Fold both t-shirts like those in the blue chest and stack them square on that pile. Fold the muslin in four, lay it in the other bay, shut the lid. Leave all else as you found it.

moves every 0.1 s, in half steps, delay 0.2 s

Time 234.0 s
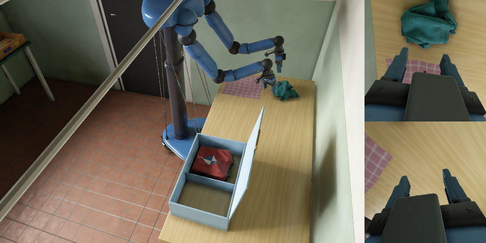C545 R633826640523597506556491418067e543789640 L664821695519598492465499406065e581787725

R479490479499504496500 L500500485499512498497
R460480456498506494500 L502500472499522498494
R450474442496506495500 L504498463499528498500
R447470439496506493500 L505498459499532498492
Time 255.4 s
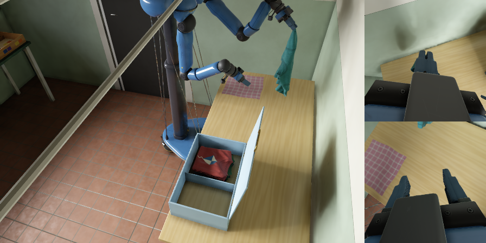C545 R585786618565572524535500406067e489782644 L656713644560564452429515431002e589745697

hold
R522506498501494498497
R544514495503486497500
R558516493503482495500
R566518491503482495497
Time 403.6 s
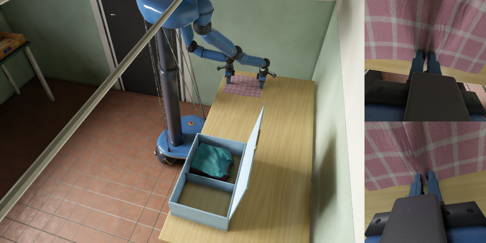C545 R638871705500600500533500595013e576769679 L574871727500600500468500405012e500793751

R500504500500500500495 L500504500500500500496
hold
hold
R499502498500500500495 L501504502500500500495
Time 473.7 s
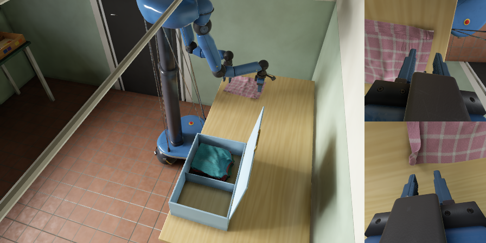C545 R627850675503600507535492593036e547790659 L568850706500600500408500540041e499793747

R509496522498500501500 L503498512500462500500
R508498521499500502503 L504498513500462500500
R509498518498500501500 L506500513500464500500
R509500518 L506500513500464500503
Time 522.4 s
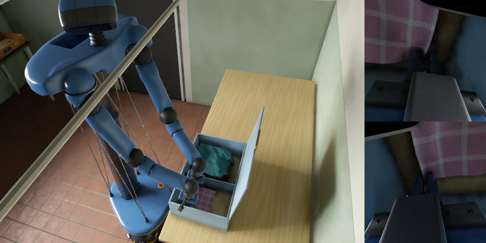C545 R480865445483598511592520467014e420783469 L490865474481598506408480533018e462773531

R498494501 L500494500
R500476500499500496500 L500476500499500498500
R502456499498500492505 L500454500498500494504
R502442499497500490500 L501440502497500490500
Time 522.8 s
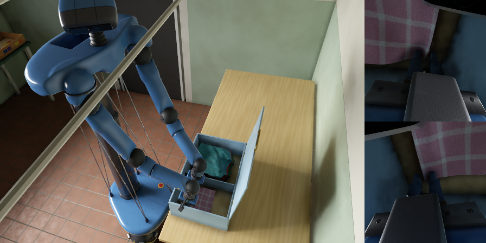C545 R479864445479597513591524467018e422782468 L489864475477597507408476532018e464771530

R502436501497500488504 L504434501496500487509
R508434500494500485500 L511430501495500483500
R515430495492500481505 L517426501494500479514
R521428494494500479500 L523424501494500479500
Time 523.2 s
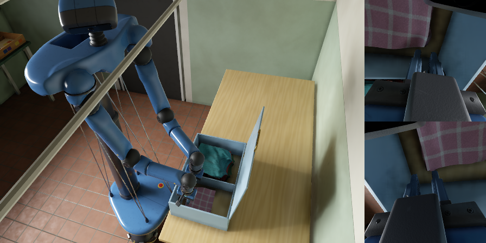C545 R480851445488599510593515467027e415786471 L490851475486599504407485533025e458779538

R524428495494500479504 L528426502493500477504
R526428495492500479500 L531428506493500477500
R526430497492500479504 L532430509494500479504
R528434496492500479500 L535434513492500481500
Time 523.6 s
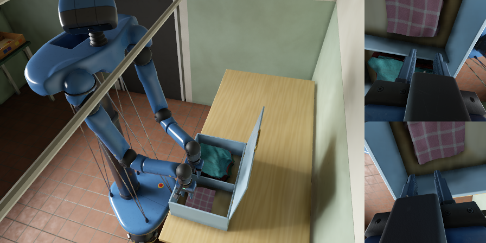C545 R485833444506600503594496466036e410788473 L496832475505600498406505533036e453784545

R529438493491500482503 L536442516494500481500
R531444493491500484500 L536450516495500483500
R527454494494500485500 L534456515495500485500
R516474497497500490500 L520474511
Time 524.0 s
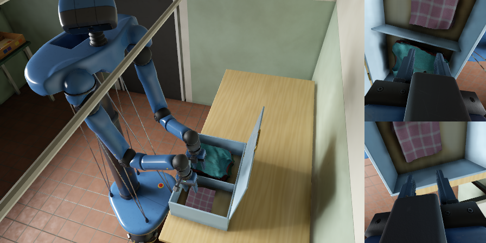C545 R491821443518598497593482467043e410788474 L503820478518598493407519533040e452785547

R504490499 L506492505499500498503
L500500500
hold
hold
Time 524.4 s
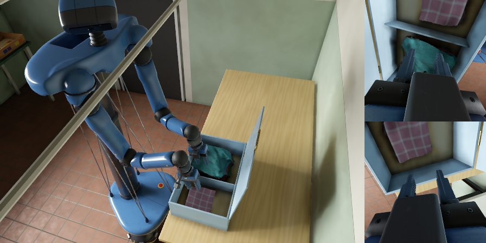C545 R494815442524597495591476467043e411788473 L507816480522597492408524532040e452785548

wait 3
R500500500
hold
R499500498 L499500496
hold
R500500500
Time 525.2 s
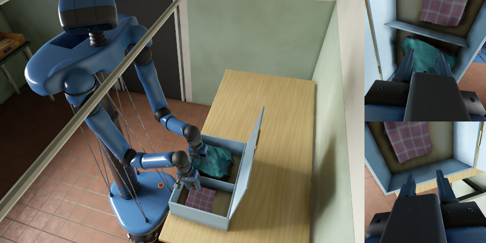C545 R494816442524597495591476467043e411788473 L507816480522597492408524532043e452785548

hold
hold
R496524499502500508487 L491522490500500508488
R491552498506500515472 L483548478503500516473
R489566499508500521500 L481562472504502520500
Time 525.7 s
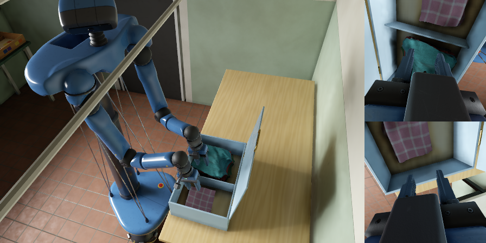C545 R494816442524597495591476467043e411788473 L507816479522597492408524532043e452785548

R487572500509500522460 L479568473502502522460
R485576500511500522467 L477574480503500526460
R484578501511500522500 L478578483503500526468
R486578502508500521500 L480580487502500522500
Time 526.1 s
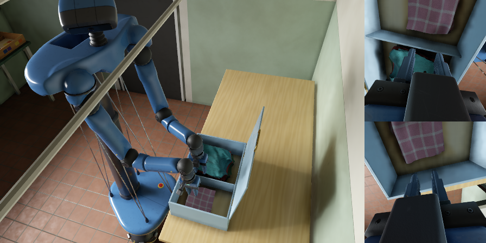C545 R491830442510600501594491467019e413787472 L503829474508599494406510533032e455783544

R486580502507500517500 L481580491501500518500
R484576503506500515500 L482576495503500516500
R482570503506500513500 L480572497503500516500
R481560506505500511500 L478564502502500514500
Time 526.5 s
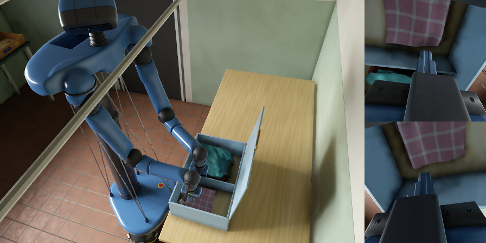C545 R487850442493599509594510466000e420783469 L498849471489599497406490533000e461777537

R477552507505500509500 L477554507503500510500
R477538507502500506500 L478538509502500506500
R481524508501500504500 L479524508501500504500
R483516507501500504500 L483518507501500504500
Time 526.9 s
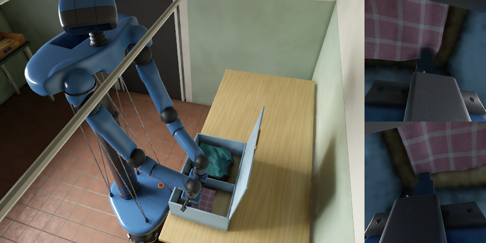C545 R484862443485598513593519467000e423781467 L493862471480598499407481533000e464773533

R485514506501500504500 L485516506501500504500
R485514506501500504500 L485514506501500504500
R487512504501500504500 L487512504501500504500
R490506503 L492506502501500504500
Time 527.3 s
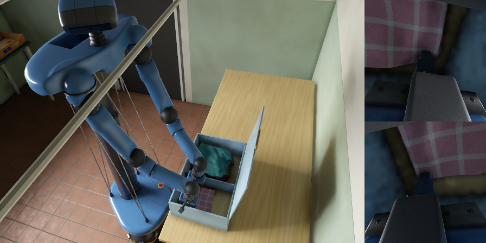C545 R480867445482597514592522467000e422781467 L490866473477597500408478533000e464772531

R494504502501500502500
hold
hold
R498480501499500498500 L501480502499500498500
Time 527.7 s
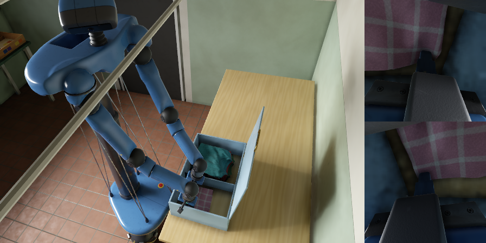C545 R478868445480597514592524467000e422781467 L488868473475597501409476533000e464771530

R500454500 L501454502499500496500
R504438501498500494500 L502436501498500492500
R504430501495500491500 L505428503499500490500
R510426499494500487500 L511424503497500484500
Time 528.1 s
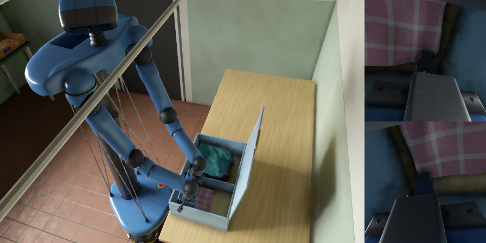C545 R478863445481597514592523467000e419783468 L488863473476597500408477533000e461776535

R518424497492500481500 L519422501496500478500
R521424494491500478500 L526420503495500476500
R525422493491500478510 L533420505497500476510
R529422493489500478509 L534422509497500476509
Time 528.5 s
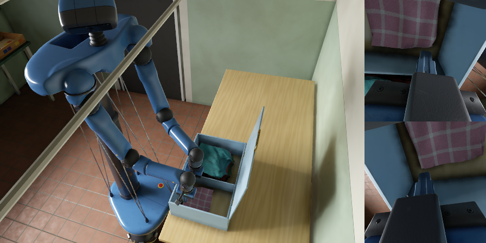C545 R481847445491599509594511467000e413787472 L491847474488599498406490533000e455782542

R530424495489500478519 L534424511497500476519
R530430495491500478500 L536430515497500476500
R529434493492500479522 L537436518496500478528
R529440493492500481500 L537444518496500480500
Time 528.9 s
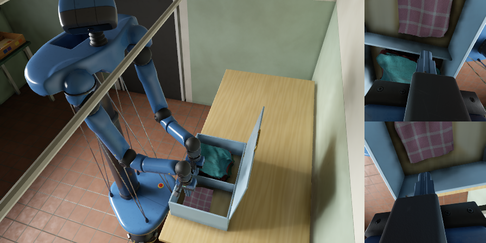C545 R487828443511599501594490466008e410788473 L499828475509599494406510533003e452785546

R528450496493500483500 L534454517497500484500
R516470497495500491500 L520472511499498490500
L507490504
R500500500
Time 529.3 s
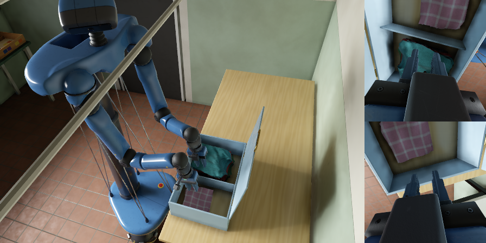C545 R493817442523597496592477467028e410788473 L506817479521597491408523533028e452785548

hold
R498500499500500500503 L501496498499500498500
R488496487498502499500 L512480497498500492500
R478490475496504499506 L526462497496500487500
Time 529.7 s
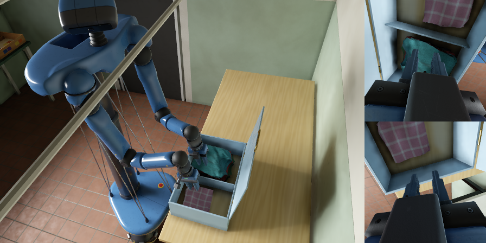C545 R494816442524597495591476467028e411788473 L507816479523597492408524532028e452785548

R473488471496506499500 L534450496495500483500
R470488469496506499503 L538446493492500481500
R468488468494506500500 L541444492492500479500
R465490466494506500504 L544442493494500479500
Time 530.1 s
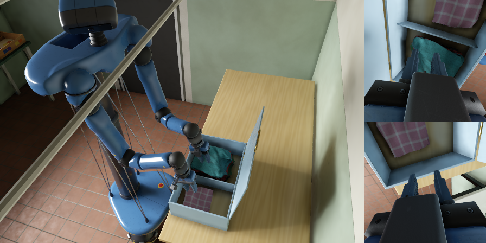C545 R490814437524597492590474466034e408789473 L512809479531594489411533531028e453785547

R463490465493508498500 L546438493494500479500
R463490465491508498503 L546434493492500479500
R459494466492508500500 L546434493495500485500
R457494467494508500504 L545434491498500492500
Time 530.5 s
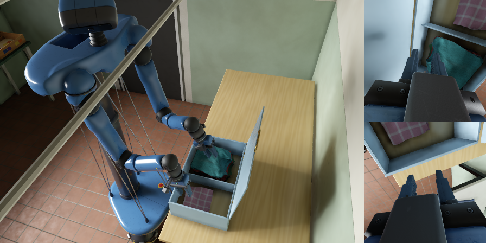C545 R482812430525596486588472462041e404790473 L522796477546588484417548529028e456783544

R457496467494508500500 L545432491499500496500
R455498467494508500504 L548432492499500496500
R454500470495508497500 L547434490
R454502472495508497503 L547434490499500498500
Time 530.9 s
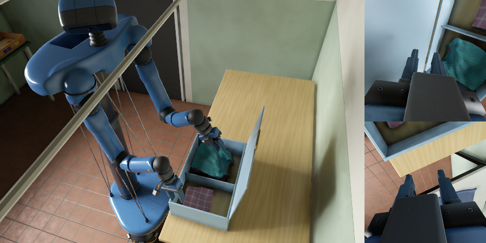C545 R472810422524595479586469459048e399791474 L532781475552583481421555528028e462778539

R452502472496508499500 L547436490499500498500
R451504475498508499503 L549438490
R451506477498508499500 L549438490501500502500
R454506478496508499503 L547440490501500504500
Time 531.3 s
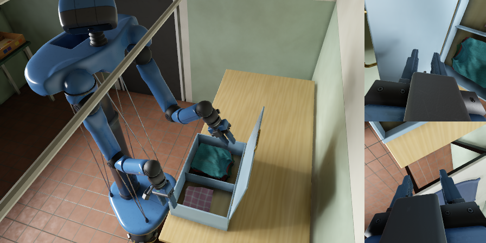C545 R462811416524594475582466455055e393793475 L542766472553582481422557528028e471768532

R455508480498508499500 L547444490502500506500
R455508482498508501500 L547450490502500508500
R456508484498506501500 L547458488502500506500
R458508485498506499505 L546468486502500506500
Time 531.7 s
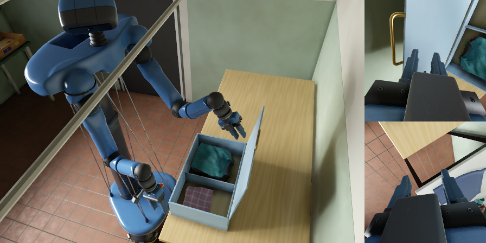C545 R451812411524593471579464450061e387794478 L553753470551584482421554528028e482755526

R461510487498506499500 L545480483503500510500
R466510489498506499500 L541486484503500510500
R479506494 L524492491502500506500
L508498498
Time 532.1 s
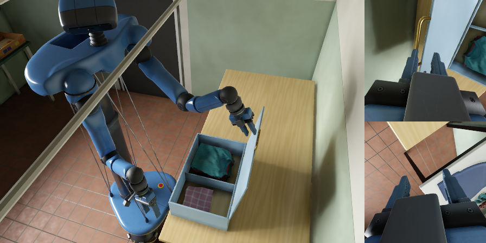C545 R442814408523592469576463447066e383794482 L564746467545588484417548529028e490740523

hold
hold
L506512498
L512524497501500502500
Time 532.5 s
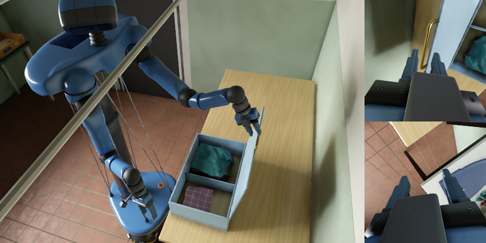C545 R440815407523592468575462446066e382794483 L567746465543589485416545530028e492734522

L513528496
L515526494
L513526496501500502500
L512524497
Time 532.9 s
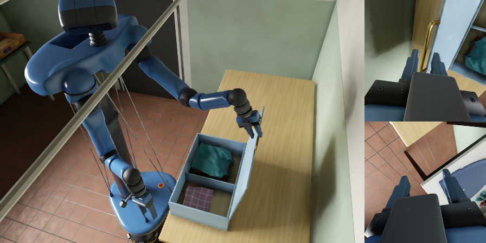C545 R439815407523592468575462446066e382794483 L569750465542589485416545530028e493734522

L508514498
hold
hold
L498500501500500500497
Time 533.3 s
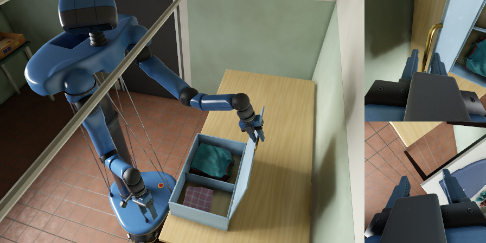C545 R440815407523592468575462446066e382794483 L572755464541590485415544530028e494733523

L498500501
hold
hold
hold
L500498500500500500497
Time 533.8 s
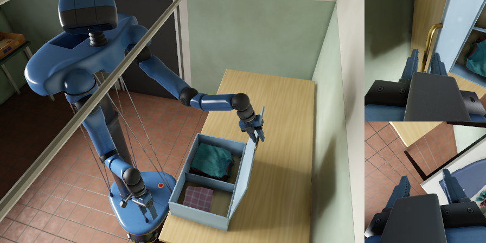C545 R440815407523592468575462446066e382794483 L572755464541590485415544530028e494733523

hold
L500500500500500500497
hold
L500500500500500500497
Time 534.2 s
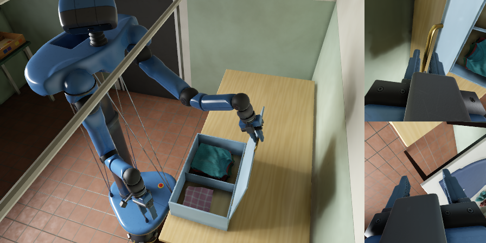C545 R440815407523592468575462446066e382794483 L572755464541590485415544530022e494733523

hold
L498498501500500500497
hold
L500500500500500500497
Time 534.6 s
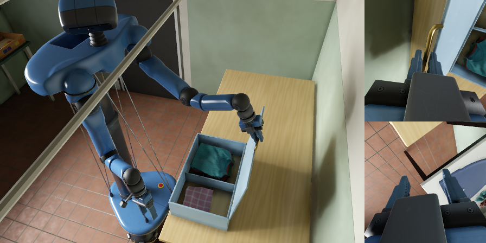C545 R440815407523592468575462446066e382794483 L572755464541590485415544530016e494733523

hold
L501498502500500500497
hold
hold
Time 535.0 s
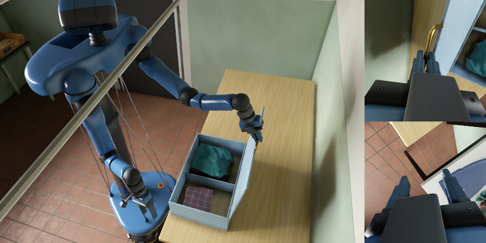C545 R440815407523592468575462446066e382794483 L572755464541590485415544530010e494733522

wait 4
L501496502
hold
hold
L493494506498500499500
L484492509497500497500
L474492512499498496500
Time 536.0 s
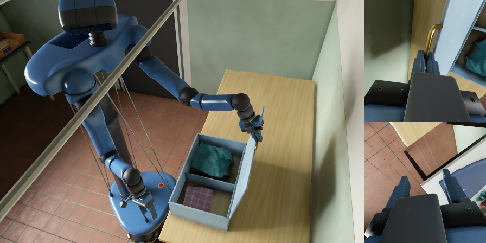C545 R440815407523592468575463446066e382794483 L572755464541590485415544530008e494733523

L470492513498498494500
L467492514
L463492515499500496500
L459494518498500494500
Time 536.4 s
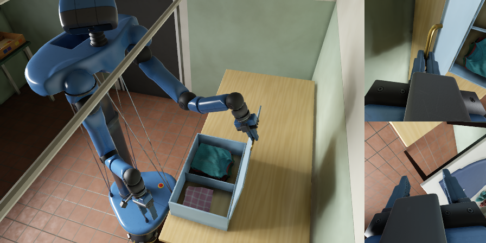C545 R440815407523592468575463446066e382794483 L566754466544588484417547530008e490742524

L458494519496498493500
L456496519496498493500
L452498520498500492500
L448500522497500490500
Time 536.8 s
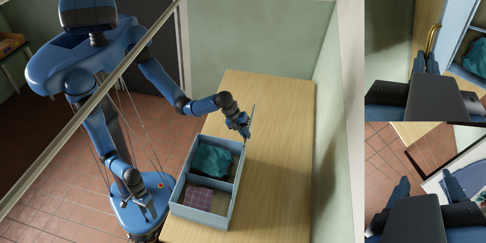C545 R440815407523592468575463446066e382794483 L557753469549585482420553529008e484752526

L446502522495498491500
L442504523495498491500
L440508524497500490500
L440512524497500490500
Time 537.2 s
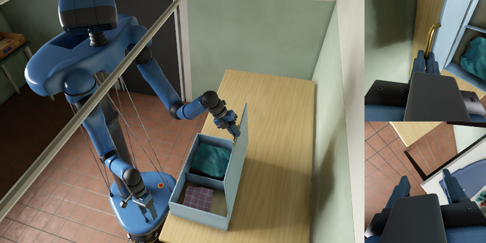C545 R440815407523592468575463446066e382794483 L546754473555581480424559527008e478760528

L438514524495498491500
L436518525495498491500
L435522526497500490500
L435528526498500492500
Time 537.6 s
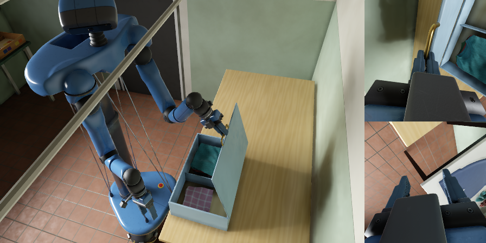C545 R440815407523592468575463446066e382794483 L533757478562576478429566525008e467771532

L435530526496500495500
L436536525497500497500
L438540522499498496500
L438544522
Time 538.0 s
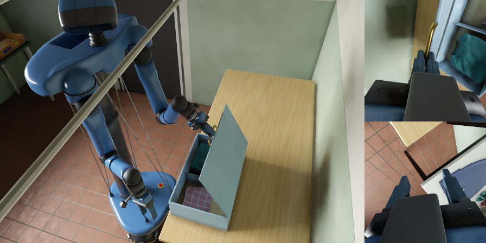C545 R440815407523592468575463446066e382794483 L519763483566571476433570524008e455781540

L440548522499500498500
L442550521
L444554521499500498500
L447556520
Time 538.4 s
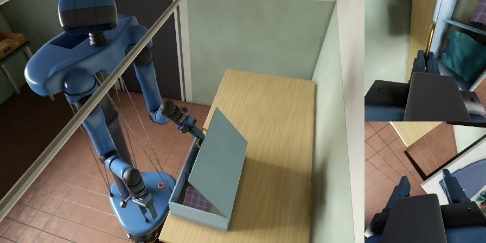C545 R440815407523592468575463446066e382794483 L505772488568569476435572523008e444788551

L451560519499500498500
L455562517
L456562515499500498500
L460564514
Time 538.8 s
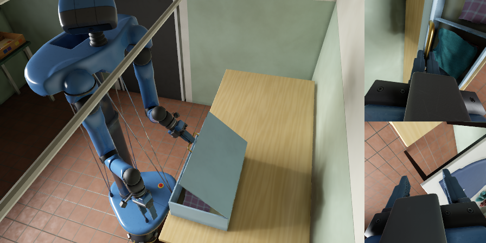C545 R439815407523592468575462446066e382794483 L493785492570567475436574522008e435793566

L464564513
L468564512500500500500
L472564510499500498500
L476562509499500498500
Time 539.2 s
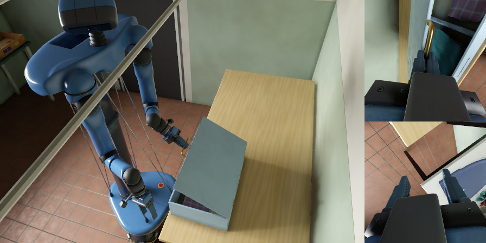C545 R440815407523592468575462446066e382794483 L485799495570567475437575522008e431795579

L477562507
L481560506500500500500
L483556505
L487552504
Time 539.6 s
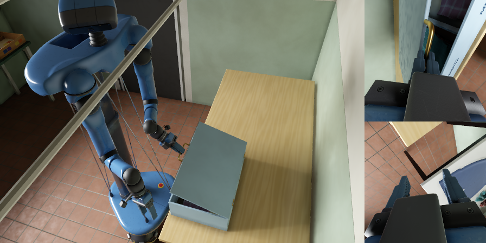C545 R439815407523592468575462446066e382794483 L480812497571565475438576521008e430794588

L488550503500500500500
L490548503
L492544502
L494538502500500500500
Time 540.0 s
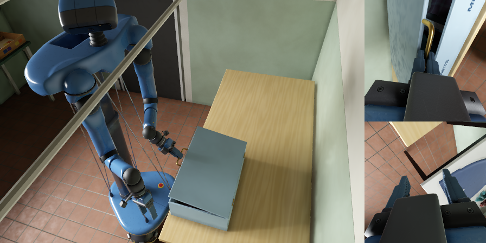C545 R440815407523592468575462446066e382794483 L477824498572565474439576521008e430794592

L496536501
L496532501
L496528501501500498500
L498524499
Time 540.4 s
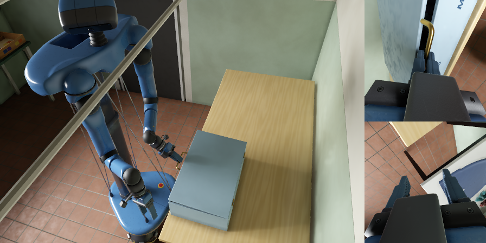C545 R440815407523592468575462446066e382794483 L476833498572565474439576521008e430794593

L498520499
hold
L498502501
hold
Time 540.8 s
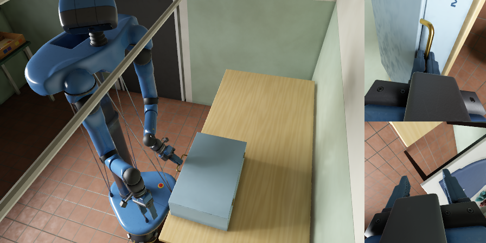C545 R440815407523592468575462446066e382794483 L476838498573564474440577521008e430794593

hold
L498504501
hold
L498506499
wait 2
L498504501501502502515
L496502501501502504500
L488494503506500515500
